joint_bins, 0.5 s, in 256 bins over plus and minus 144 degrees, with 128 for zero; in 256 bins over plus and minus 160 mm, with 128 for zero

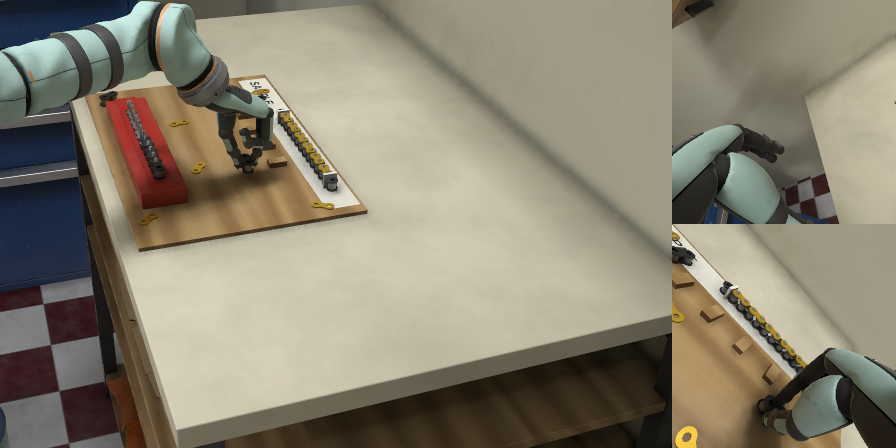R joints -5 72 10 100 70 -68 53, 434 -558 862, 0 0 -100, 92 -40 0, 0, tips 13 31 105, 13 49 106, 5 37 59. L joints 131 36 -82 95 121 -102 119, 466 -56 1175, 0 0 -100, -100 0 0, 81, tips 13 10 103, 18 -89 104, 3 -90 105. Torso joints 227. Camera -212 -1378 1426, 59 60 -54, 73 -69 4

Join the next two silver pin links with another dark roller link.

118 130 134 151 126 116 150 0 128 128 128 128 128 128 128 128 128 128 128 128 128 128 128 128 255 128 128 128 128 128 128 128 128 128 128
